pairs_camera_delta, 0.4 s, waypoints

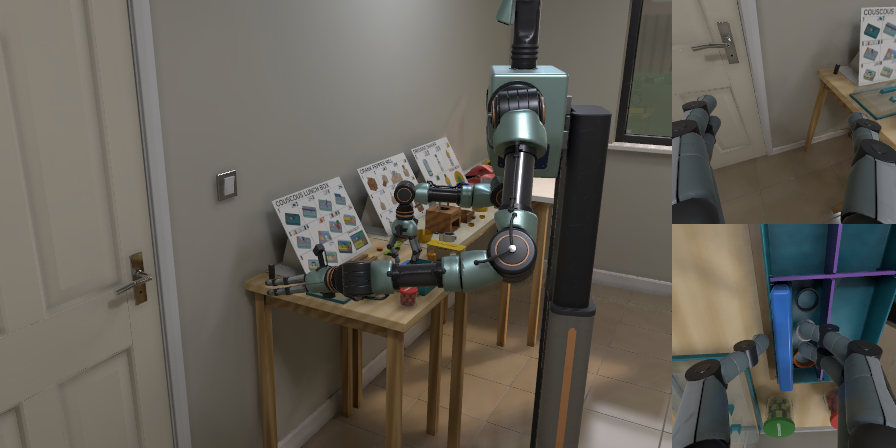R 228 122 2075, 1 96 28, 84 14 -52, 29, tips 0 -24 145, 12 23 146, -12 23 147. L -93 137 1496, -60 9 79, 78 -16 61, 126, tips 0 75 145, 12 -74 147, -12 -74 147. Base. Camera 1661, -1 -95 -30

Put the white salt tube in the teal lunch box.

R: position x=+120 y=-44 z=+65 rotation rx=+15.5 ry=-1.1 rz=+6.9 grip=+2 thumb thumb_x=+0 thumb_y=-1 thumb_z=+0 index index_x=+0 index_y=+1 index_z=+0 middle middle_x=+0 middle_y=+1 middle_z=+0 | L: position x=+1 y=-1 z=+0 rotation rx=-0.1 ry=+0.0 rz=+0.0 | base forward=+0 left=+0 turn_left=+0.0
